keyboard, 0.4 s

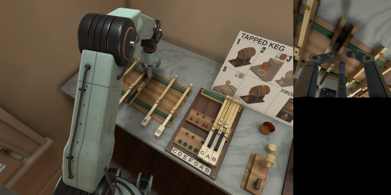R 0 682 600, 0 100 0, 85 0 -53, 27, tips 0 -22 146, 18 11 146, -18 11 146. Base. Camera 743, -2 84 55, 100 2 0

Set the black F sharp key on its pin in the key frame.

> d1 f11
